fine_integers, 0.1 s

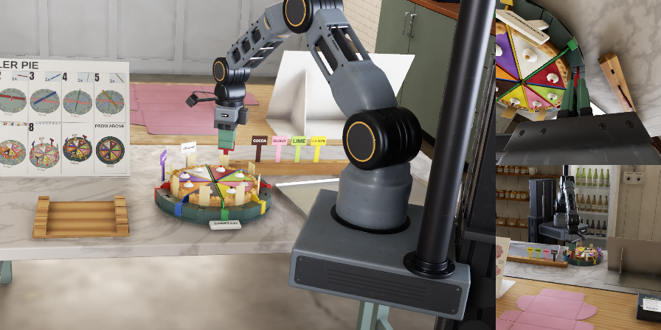R 456 -333 108, 0 0 -100, 9 -100 0, 3. Base. Camera 0 1353 721, 21 -91 -36, -96 -26 8
45600,-33327,10790,31382,1389,-16,316,0,0,0

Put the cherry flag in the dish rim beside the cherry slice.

45600,-33330,10182,31382,1389,-16,1616,2,-4,-1
